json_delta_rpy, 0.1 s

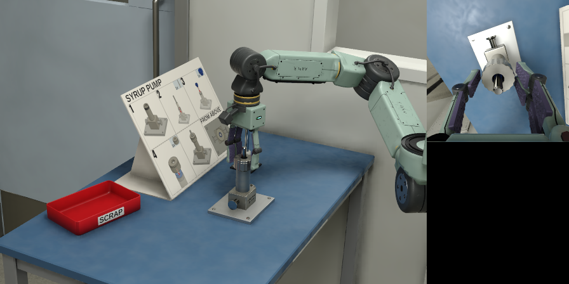R 669 9 137, 0 0 -100, 95 -31 0, 57. Camera -19 1483 852, 43 -82 -38, -88 -47 2

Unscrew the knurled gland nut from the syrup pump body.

{"arm": {"position": {"x": -0.2, "y": 0.6, "z": -0.1}, "rotation": {"roll": -0.1, "pitch": -0.5, "yaw": -11.9}}}
